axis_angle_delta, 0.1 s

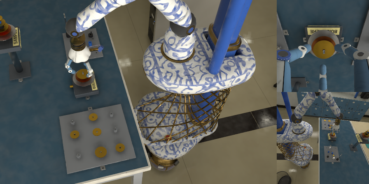R 510 13 916, 1 0 -100, 49 87 1, 61, tips 0 -39 147, 33 19 147, -34 19 147. Base. Camera 525 939 2028, -17 -55 -82, -97 25 3

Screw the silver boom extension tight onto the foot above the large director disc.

position: 0.2 -2.0 3.0; rotation: 0.00 0.00 1.00 1.5; gripper: 3.8; thumb: 0.0 1.2 0.0; index: -1.1 -0.6 0.0; middle: 1.1 -0.6 0.0
base: 0.0 0.0 0.0
